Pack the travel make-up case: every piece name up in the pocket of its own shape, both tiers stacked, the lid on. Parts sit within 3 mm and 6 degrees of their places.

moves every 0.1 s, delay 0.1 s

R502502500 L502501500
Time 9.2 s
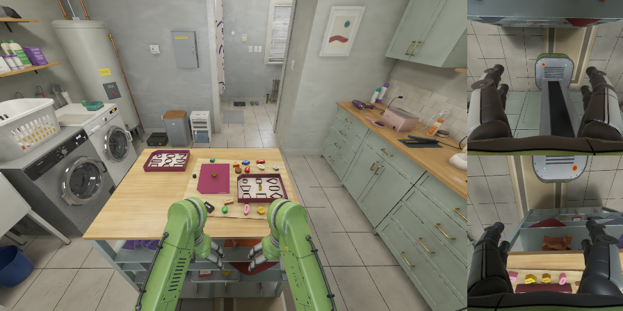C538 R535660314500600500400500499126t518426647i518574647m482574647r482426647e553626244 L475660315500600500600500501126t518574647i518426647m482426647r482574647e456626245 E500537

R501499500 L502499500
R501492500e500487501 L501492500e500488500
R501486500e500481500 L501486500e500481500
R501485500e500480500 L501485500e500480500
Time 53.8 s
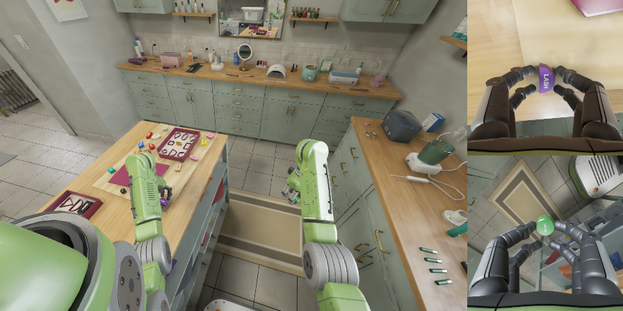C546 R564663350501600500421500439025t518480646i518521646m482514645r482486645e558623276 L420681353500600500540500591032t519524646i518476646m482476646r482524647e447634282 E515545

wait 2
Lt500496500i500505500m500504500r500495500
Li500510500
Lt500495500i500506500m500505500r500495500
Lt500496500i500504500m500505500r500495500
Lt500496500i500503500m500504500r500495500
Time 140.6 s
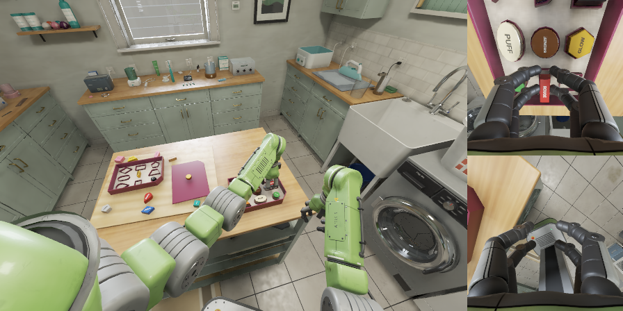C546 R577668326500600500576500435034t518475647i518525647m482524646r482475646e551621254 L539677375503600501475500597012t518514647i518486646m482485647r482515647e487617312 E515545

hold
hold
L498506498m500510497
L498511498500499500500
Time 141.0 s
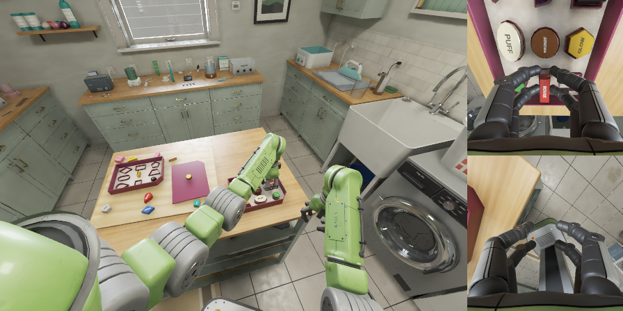C546 R577668326500600500576500435034t518475647i518525647m482524646r482475646e551621254 L539677375504600501475500597012t518514647i518486646m482485647r482515646e487617312 E515545

L498513497m500510496r500491497
L498510497
L497506498
L497502498
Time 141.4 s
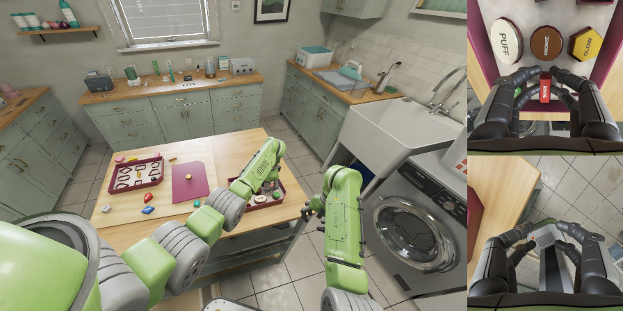C546 R577668326500600500576500435034t518475647i518525647m482524646r482475646e551621254 L539681375503600501474500597012t518514647i518486646m482485647r482515647e487618312 E515545

Lr500490497
hold
hold
hold
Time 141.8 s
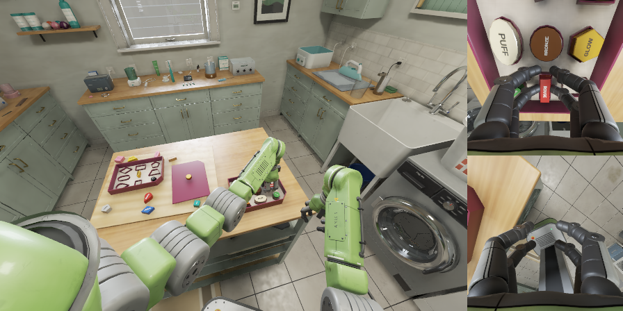C546 R577668326500600500576500435034t518475647i518525647m482524646r482475646e551621254 L539682375503600501474500597012t518514647i518486646m482486647r482515647e487618312 E515545

hold
L497499497
hold
Lr500489496
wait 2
Lt500505500i500495500m500505497r500494496
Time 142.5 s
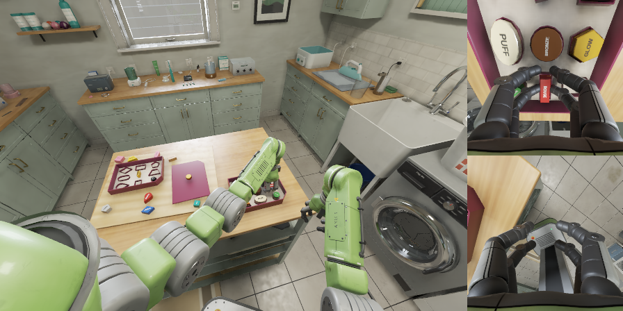C546 R577668326500600500576500435034t518475647i518525647m482524646r482475646e551621254 L539681375503600501474500597012t518514647i518486646m482486647r482515647e487618312 E515545

Lm500504497r500495496
Lm500503497r500496497
Lm500502498r500497498
hold
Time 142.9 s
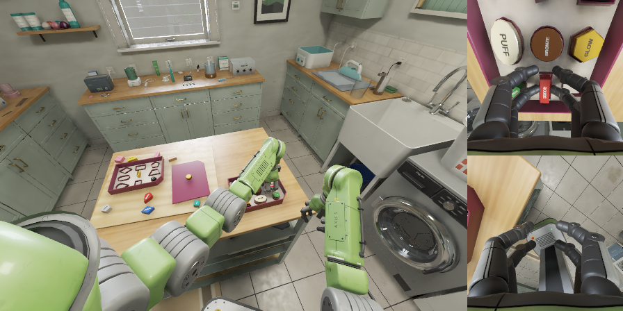C546 R577668326500600500576500435034t518475647i518525647m482524646r482475646e551621254 L539681375503600501474500597021t518519647i518482646m482485645r482515645e487618312 E515545

Lm500501499r500498499
Lr500499500
Lm500501500
Lm500500501r500500501
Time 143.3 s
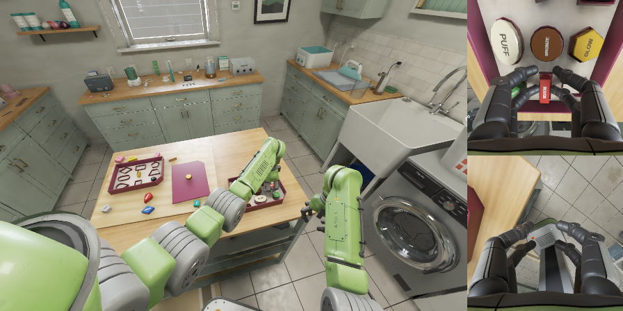C546 R577668326500600500576500435034t518475647i518525647m482524646r482475646e551621254 L539681375503600501474500597022t518519647i518481646m482484645r482516645e487618312 E515545

Lm500499501
Lr500501500
Lm500498501r500501500
Lr500502500
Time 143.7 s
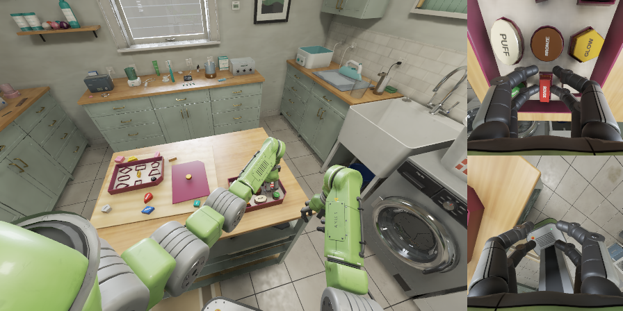C546 R577668326500600500576500435034t518475647i518525647m482524646r482475646e551621254 L539681375503600501474500597022t518519647i518481646m482483646r482517646e487618312 E515545

Lr500502501
L497499498m500499500
L498494498
R498500500 L498487498
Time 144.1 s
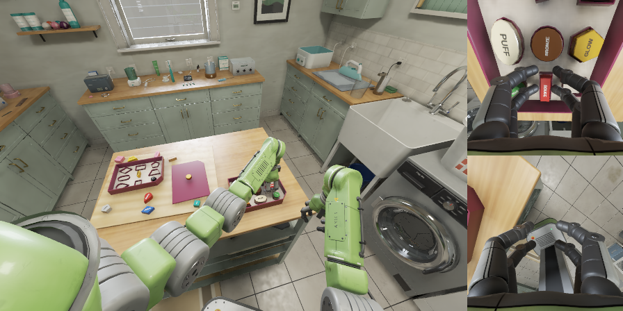C546 R577668326500600500576500435034t518475647i518525647m482524646r482475646e551621254 L539681375503600501474500597022t518519647i518481646m482481647r482519647e487618312 E515545

R497497504500499500500 L498477499
R497494511501498500500 L496469499
R495491523501497500500 L491467500500502500500
R493492534500496499500 L483472501500505500500
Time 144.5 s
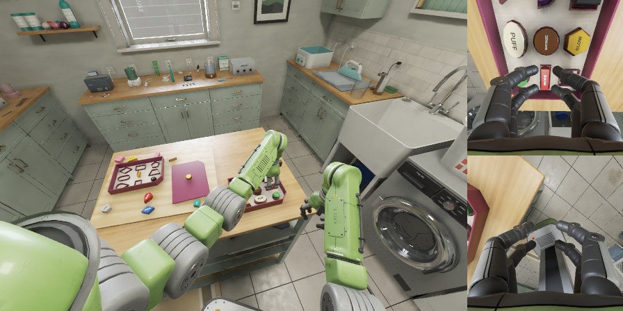C546 R576667329500600500577501436034t518475647i518525647m482524646r482475646e551620256 L539671375504600502475499597022t518519647i518481646m482481647r482519647e487616312 E515545

R492494546500495499500 L470483504500510500500
R491498553500494500500 L457492506500514500500
R491499549501495500500 L443499508500518501500
R492499539501496500500 L434500510500521501500
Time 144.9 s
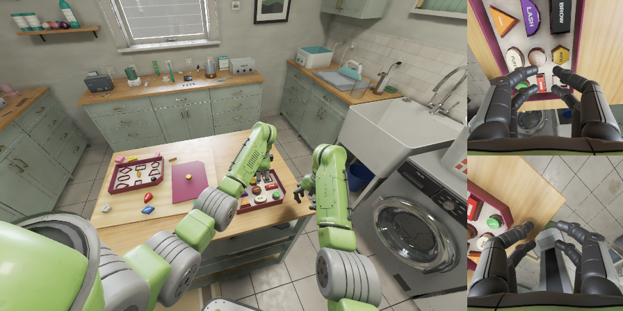C546 R573665348500600499581500442034t518475647i518525647m482524646r482475646e553616272 L526664377504600502490499599022t518519647i518481646m482481647r482519647e481616311 E515545

R495500525 L430501510500522501500
R497500513 L429500510500523502500
R498501504 L429501510500523502500
L429501511500523501500
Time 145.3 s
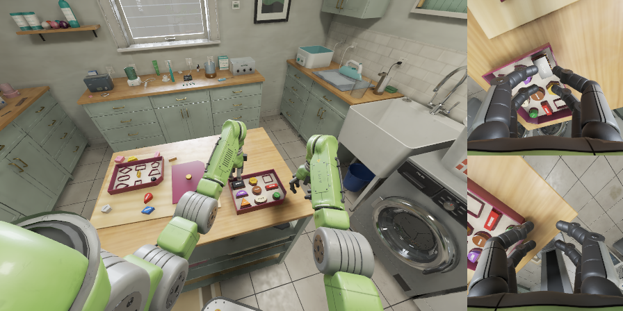C546 R572664357500600500583500444034t518475647i518525647m482524646r482475646e554613283 L499664381503600502521498598022t518519647i518481646m482481647r482519647e468618309 E515545

L429502511499523501500
L429501512500523502500
L429501512500523502500
L429501512500523501500
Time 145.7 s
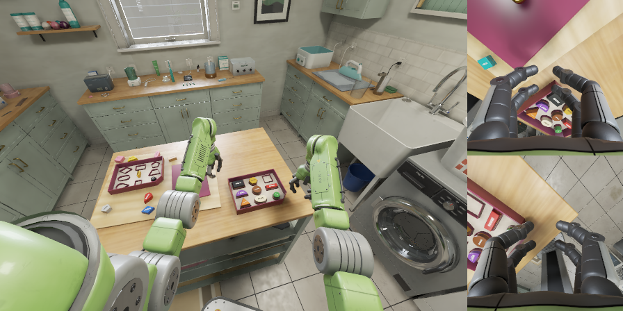C546 R572665357500600500583500444034t518475647i518525647m482524646r482475646e553613283 L470664386502600500551498586022t518519647i518481646m482481647r482519647e456617311 E515545

L430501512500523501500
L431501511500523501500
L432501512500522501500
L435501512501519501500
